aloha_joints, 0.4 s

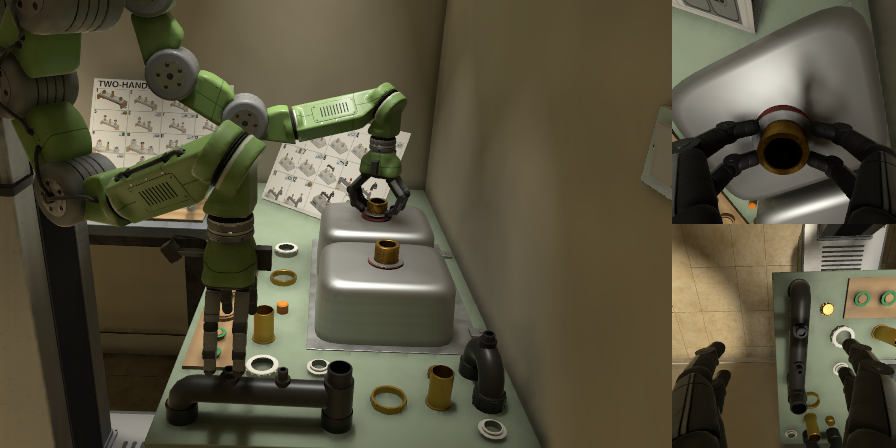R joints 31 -38 55 99 112 157 -9, 314 -335 177, 0 0 -100, 0 100 0, 126, tips 18 -74 147, 18 74 147, -18 74 147, -18 -74 147. L joints 6 13 33 58 133 130 -79, 567 252 139, 0 0 -100, 91 -42 0, 49, tips 19 32 133, 18 -33 134, -18 -32 133, -18 32 134. Torso joints 723. Base. Camera 422 -1030 637, 4 92 -38, 100 -2 5
[0.113, 0.227, 0.569, 1.015, 2.321, 2.273, -1.372, 0.39, 0.019, 0.032, 0.133, 0.018, -0.033, 0.134, -0.018, -0.032, 0.133, -0.018, 0.032, 0.134, 0.536, -0.662, 0.961, 1.728, 1.957, 2.741, -0.150, 1.00, 0.018, -0.074, 0.147, 0.018, 0.074, 0.147, -0.018, 0.074, 0.147, -0.018, -0.074, 0.147, 0.723, 0.000, 0.000, 0.000]

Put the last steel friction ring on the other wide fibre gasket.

[0.113, 0.232, 0.544, 1.015, 2.345, 2.235, -1.348, 0.27, 0.019, 0.026, 0.131, 0.018, -0.021, 0.130, -0.018, -0.022, 0.130, -0.018, 0.021, 0.130, 0.536, -0.662, 0.961, 1.727, 1.957, 2.741, -0.150, 1.00, 0.018, -0.074, 0.147, 0.018, 0.074, 0.147, -0.018, 0.074, 0.147, -0.018, -0.074, 0.147, 0.723, 0.000, 0.000, 0.000]
